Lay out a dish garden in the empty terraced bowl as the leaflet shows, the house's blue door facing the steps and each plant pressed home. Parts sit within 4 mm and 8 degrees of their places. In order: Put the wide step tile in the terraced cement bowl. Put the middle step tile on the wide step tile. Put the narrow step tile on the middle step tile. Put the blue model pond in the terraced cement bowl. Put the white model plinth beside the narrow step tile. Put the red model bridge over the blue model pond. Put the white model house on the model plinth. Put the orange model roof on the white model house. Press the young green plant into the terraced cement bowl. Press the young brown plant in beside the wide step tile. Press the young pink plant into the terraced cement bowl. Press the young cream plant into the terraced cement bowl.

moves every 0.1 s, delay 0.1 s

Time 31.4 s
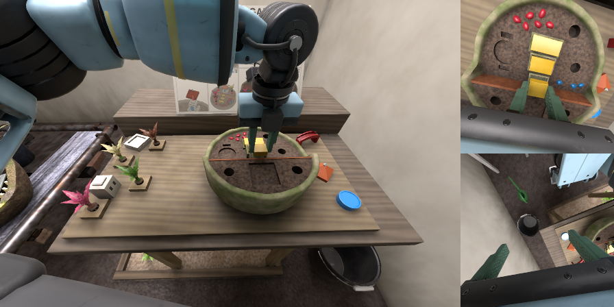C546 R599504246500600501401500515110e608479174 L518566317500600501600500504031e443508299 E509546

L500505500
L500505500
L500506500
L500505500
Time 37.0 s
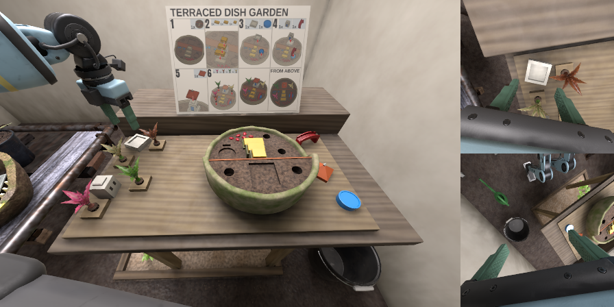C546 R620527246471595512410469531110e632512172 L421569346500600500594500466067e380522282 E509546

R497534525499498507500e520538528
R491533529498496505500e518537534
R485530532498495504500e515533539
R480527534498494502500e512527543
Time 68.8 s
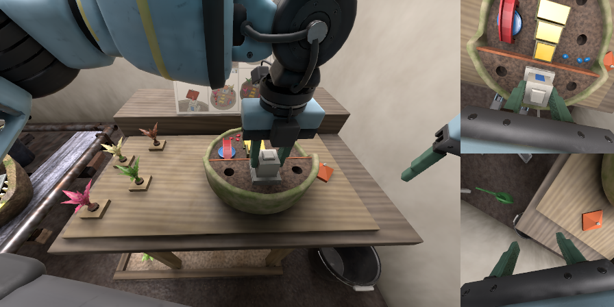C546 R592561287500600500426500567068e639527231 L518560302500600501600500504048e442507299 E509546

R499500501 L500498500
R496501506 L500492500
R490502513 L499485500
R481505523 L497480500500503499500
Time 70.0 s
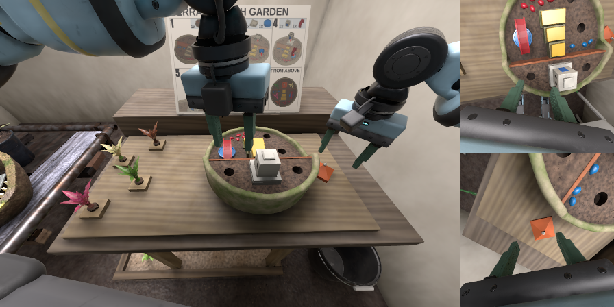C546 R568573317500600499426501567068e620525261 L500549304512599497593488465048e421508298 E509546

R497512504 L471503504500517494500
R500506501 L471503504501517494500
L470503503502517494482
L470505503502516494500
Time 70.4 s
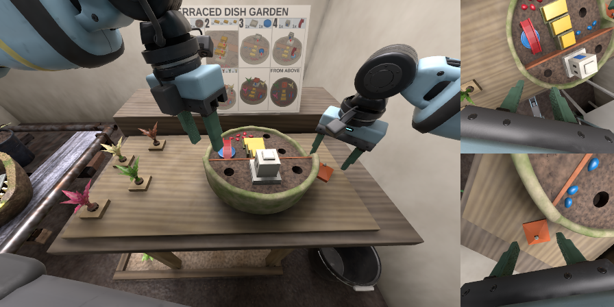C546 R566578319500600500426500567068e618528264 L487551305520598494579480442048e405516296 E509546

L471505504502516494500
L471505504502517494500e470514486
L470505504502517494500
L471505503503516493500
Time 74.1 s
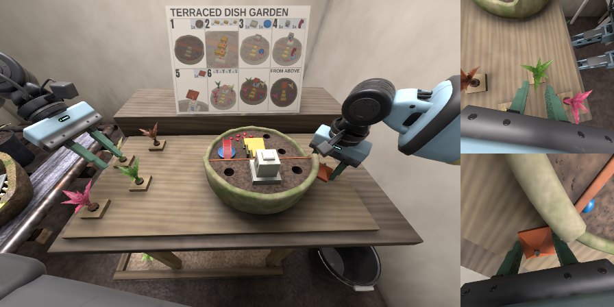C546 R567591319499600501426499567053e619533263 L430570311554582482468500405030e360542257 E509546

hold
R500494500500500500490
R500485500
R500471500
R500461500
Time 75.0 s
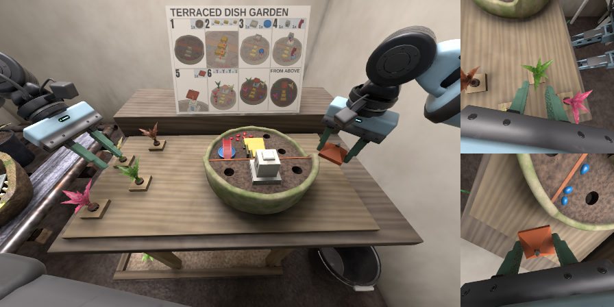C546 R566570319500600500425499566053e618524263 L429570311554582482468500405030e360542257 E509546

R470470489500484500500
R464474487500483500500
R461478485499483500500
R460481485499483501500
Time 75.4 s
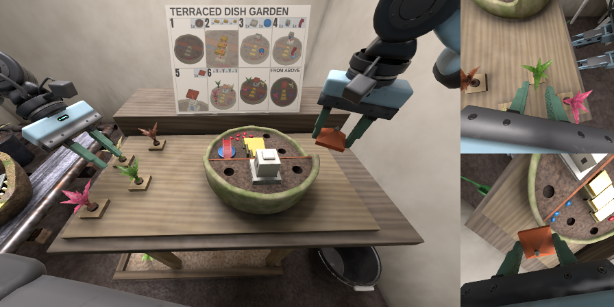C546 R554556315500600500412500547053e611517266 L429570311554582482468500405030e360542257 E509546

R459485485500483501500e477487511
R458487484500483501500e475487511
R457491484499483500500e474492512
R459496485499483500500e473494512
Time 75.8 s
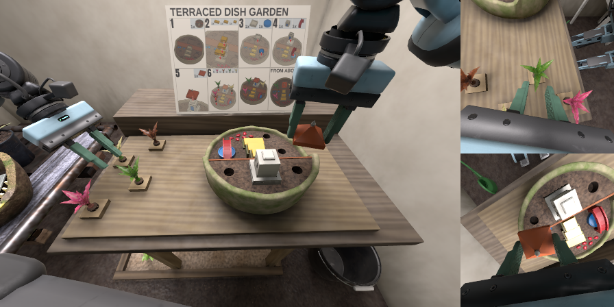C546 R536549308499600500403499523053e601512271 L430570311554582482468500405030e360542257 E509546

R466502487500486501500
R474507490500489501500
R485510494500492501500
R494509498500495500500
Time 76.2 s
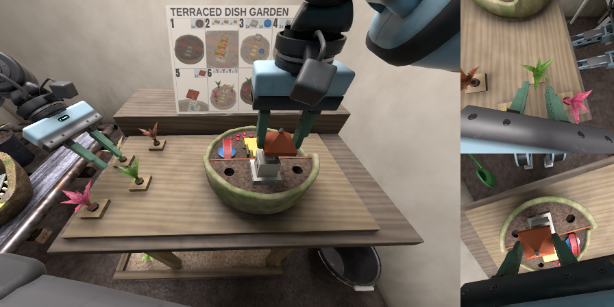C546 R521549302498600499400498501053e591511276 L430570311554582482468500405030e360542258 E509546

R499505500500498500500
hold
R500500500
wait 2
R499502500
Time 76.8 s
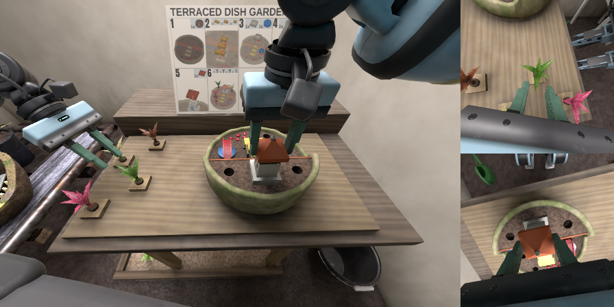C546 R519551302498600499400498497053e591512276 L429570311554582482468500405030e360542257 E509546

R499504500
R499506500
R500506500
R500505500
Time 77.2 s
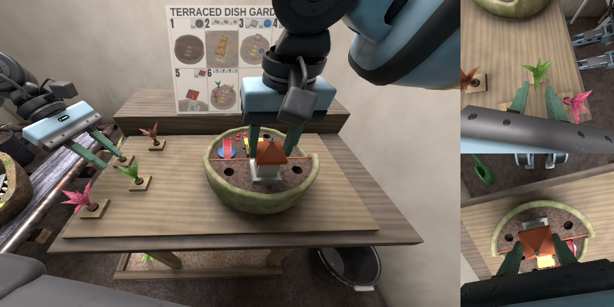C546 R519554301498600499400498497053e591513277 L429570311554582482468500405030e360542257 E509546

R500504500
hold
hold
R500501500500500500510
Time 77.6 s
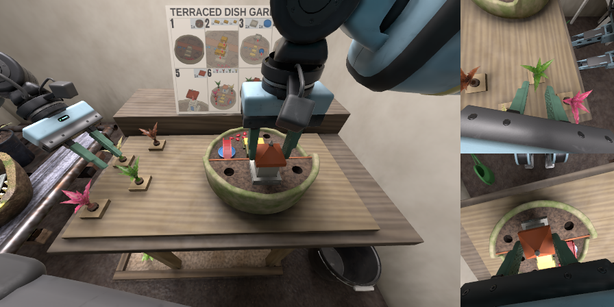C546 R519554302498600499400498497053e591514277 L429570311554582482468500405030e360542257 E509546

R500500500500500500509
hold
R500498500 L501501500
R501492500 L503506499500500499500
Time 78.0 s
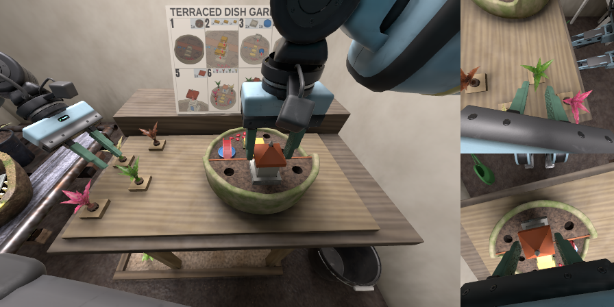C546 R519554301498600499400498497062e591514277 L430570311554582482468500405030e360542257 E509546

R501485500 L507513498
R504478499 L512520496
R511474499 L516524495
R527477498 L514519495
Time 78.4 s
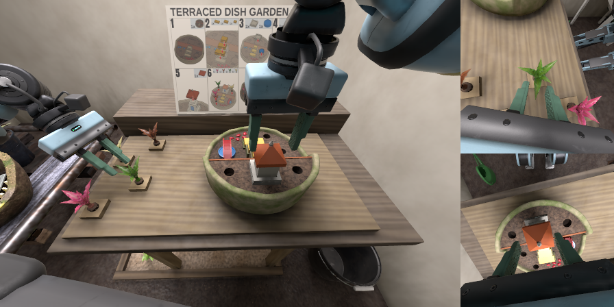C546 R522545301498600499400498497062e592510275 L435578309555582482468500405030e361543258 E509546

R542484497e531495482 L508513497
R551491496 L504506498
R553496496 L502502499500500500477
R554500496
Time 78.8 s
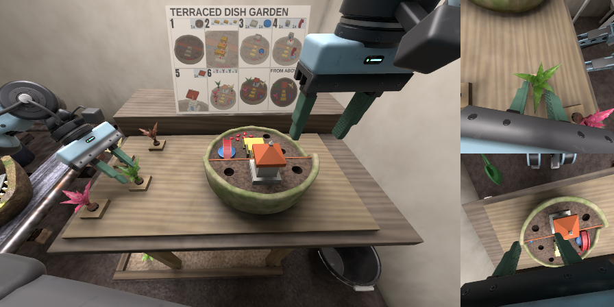C546 R539541300498600500400498497062e603510269 L437581308555582482468500405029e361544258 E509546

R554503496500500499500
R553506495e533511473
R553509495499500499500
R553511496
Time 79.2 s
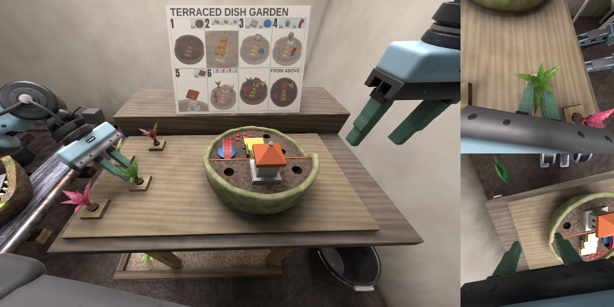C546 R566543298498600500400498497062e623517255 L437582308555582482468500405014e361544258 E509546

R551515496e526512469
R548520496500501499500e524508466
R543523496e520511470
R533525497500500499500
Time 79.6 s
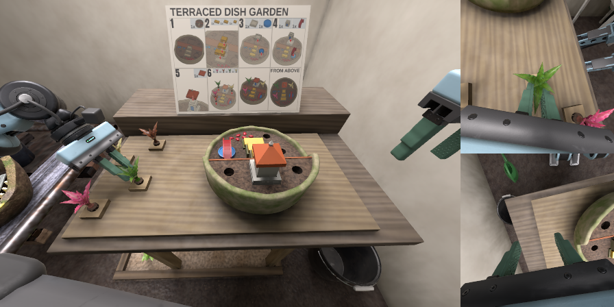C546 R587552296499600500400499498062e633522241 L437581308555582482468500405014e361544258 E509546

R522526499 L500501500
R511520499
R504513499
R500506500
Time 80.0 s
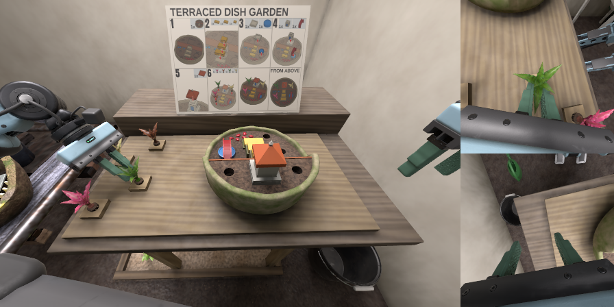C546 R593560296500600500400500498062e636527237 L437582308555582482468500405014e361544258 E509546

hold
hold
hold
L500493500
L502484500500501500500
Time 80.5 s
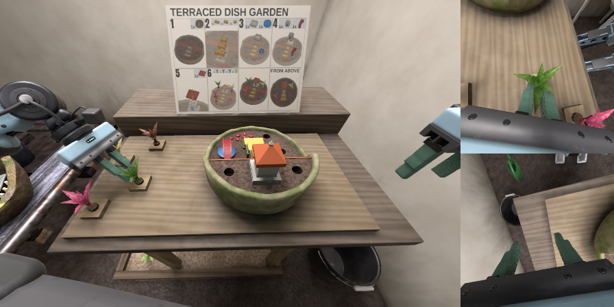C546 R593561296500600500400500498062e637527237 L437581308555582482468500405014e361544258 E509546

L512473500500504501500e506493513
L524465500501507502500
L534463499501509502500
L540465498501510501500
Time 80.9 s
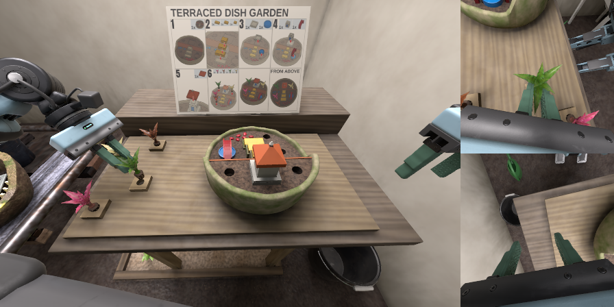C546 R593561296500600500400500498062e637527237 L442571309552583480463501407014e364542264 E509546

L542465498501511501500
L543467499500511501500e533485538
L545468499500510501500e537483536
L546470498501510501500e540482533
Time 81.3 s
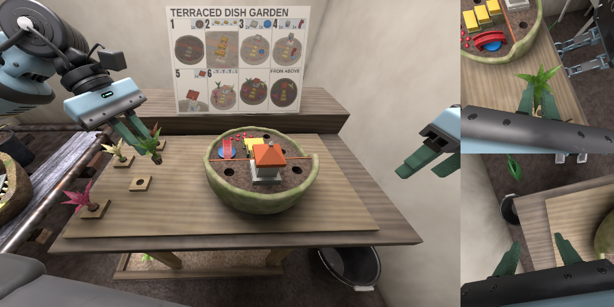C546 R593561296500600500400500498062e637527237 L460556308547584472449500414014e377537281 E509546

L546471498501510500500
L547473498500510500500
L548474499500510500500
L548476499500510500500
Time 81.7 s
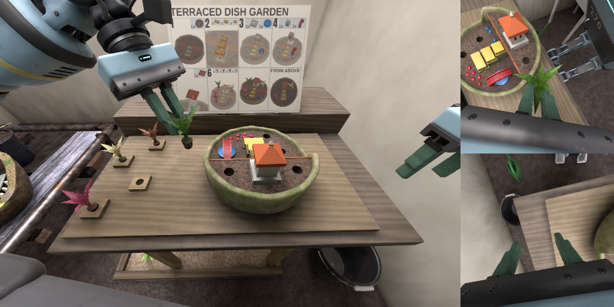C546 R593561296500600500400500498062e637527237 L480543307541585466436500423014e396529295 E509546

L549477498499510500500e554481515
L550479498499510499500e556480511
L551483498500510499500e557484507
L552487498500510499500e560486503
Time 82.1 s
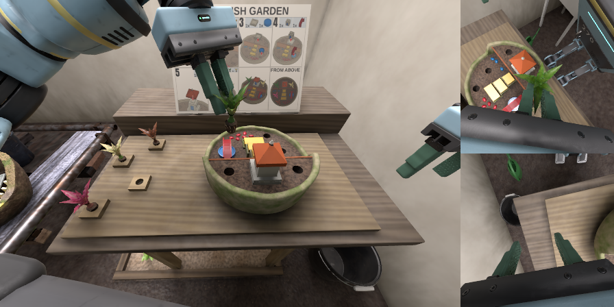C546 R593561296500600500400500498062e636527237 L501532307535584459425499434014e420521302 E509546

L553494498499510499500e559490498
L553501498499509499500
L547514499499509498500
R500500500 L538527499499509498500
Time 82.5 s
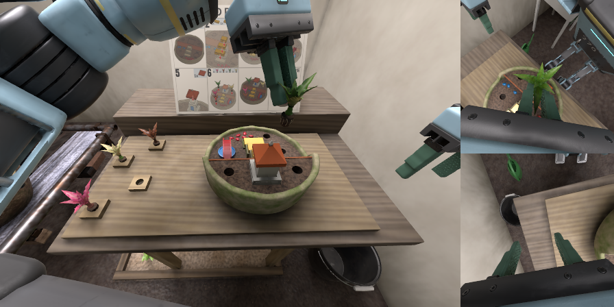C546 R593561296500600500400500498062e636527237 L524529306529583453416499446014e446516302 E509546

L523540499499508499500
L511547500499507499500
L504544500
L501536500
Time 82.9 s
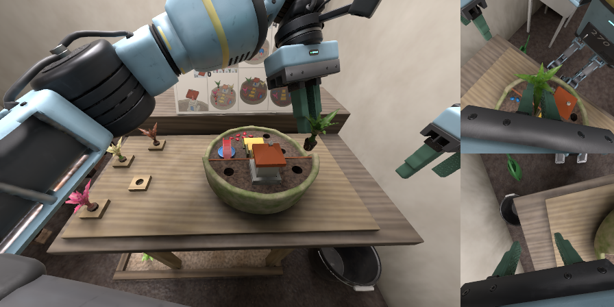C546 R593561296500600500400500498062e636527237 L536545306524582448409499458014e458525302 E509546

L499525500
L499515500
L500506500
L500502500
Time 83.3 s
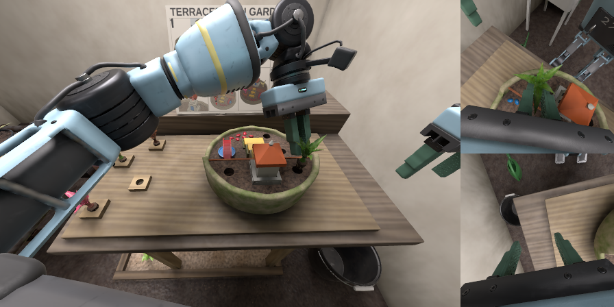C546 R593561296500600500400500498062e637527237 L536557306524582448409500458014e456532303 E509546

L500500500
hold
L500500500
L500504502
L500508503
L501509502
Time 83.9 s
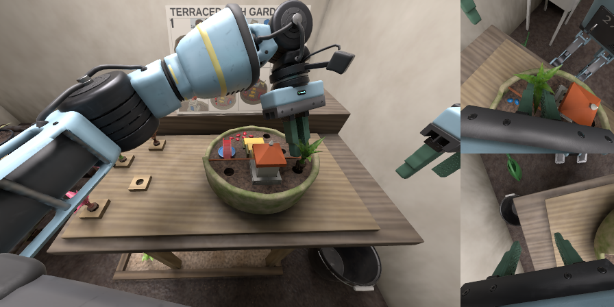C546 R593561296500600500400500498062e637527237 L536558307524582448409500458014e456533303 E509546

L501509501
L500509500
L499508500
L500505500
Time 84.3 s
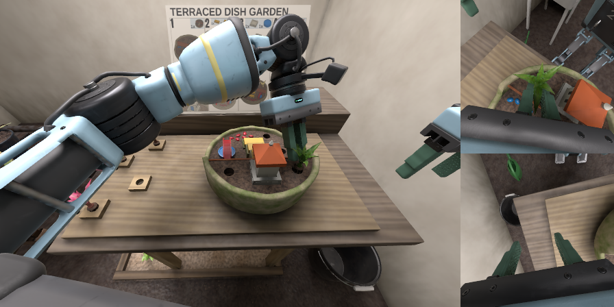C546 R593561296500600500400500498062e637527237 L536562307524582448409500458014e456535304 E509546

L500503500
hold
L500501501500500500500
hold
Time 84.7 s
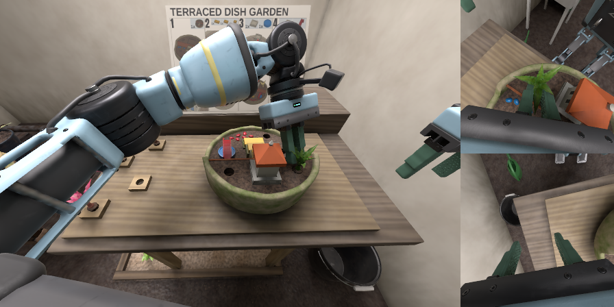C546 R593561296500600500400500498062e637527237 L536563307524582448409500458014e456536304 E509546

hold
hold
L500502500
L500504499
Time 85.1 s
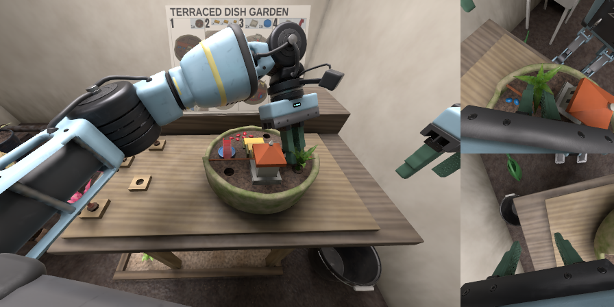C546 R593561296500600500400500498062e637527237 L536563307524582447409499459014e456536304 E509546

L500505500
L500506500
hold
hold
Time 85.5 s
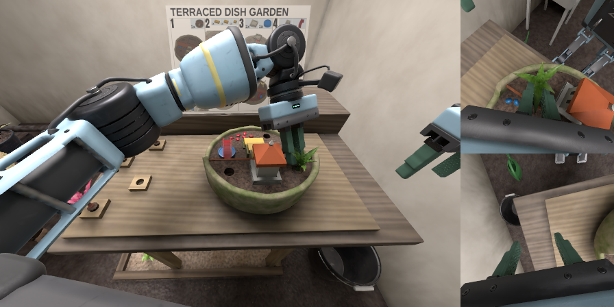C546 R593561296500600500400500498062e637527237 L536564307524581447409500458014e456537304 E509546

hold
hold
L500506500
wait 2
L500503500501500502510
L500501500502500502511
L500500500
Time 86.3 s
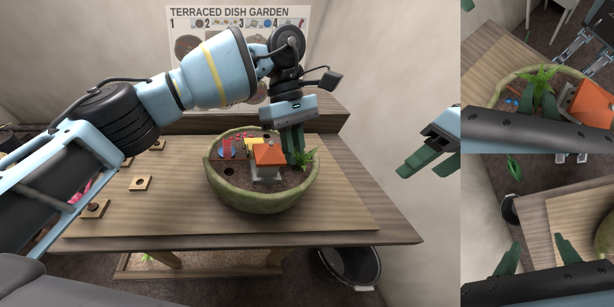C546 R593561296500600500400500498062e637527237 L536564307523582448409499458025e456536304 E509546

L499498501
L497495506
L495490512
L492482516
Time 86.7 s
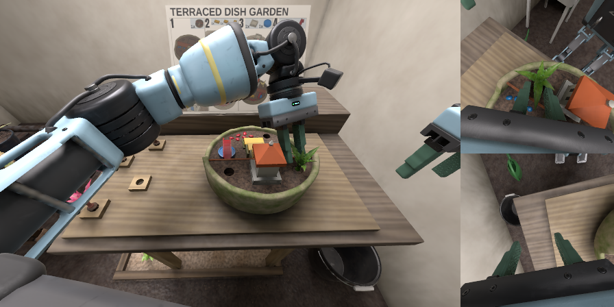C546 R593561296500600500400500498062e637527237 L535562309523582448409499458025e456535304 E509546

L488476519500499501500
L477479520501495502500
L465487520502492502500
L455493521503490502500
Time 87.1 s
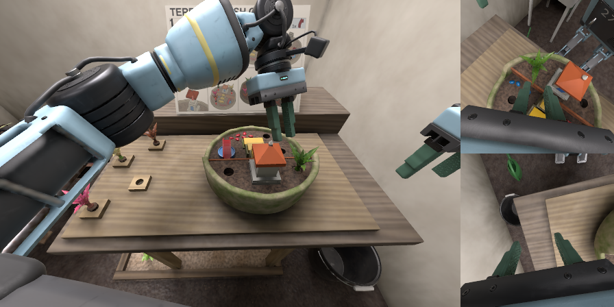C546 R593561296500600500400500498062e636527237 L525554318525584451412498452025e450530304 E509546

L451496520503490503500
L450499519502490503500
L450501518502489502505e454499500
L450502518502489502500e454499496
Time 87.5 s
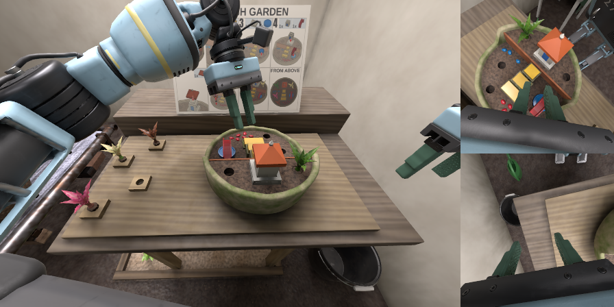C546 R593561296500600500400500498062e636527237 L506553325528586458420497440027e434530305 E509546

L450502518502489502500
L449504517501489502500
L449505517501489501500
L449505517502490501500
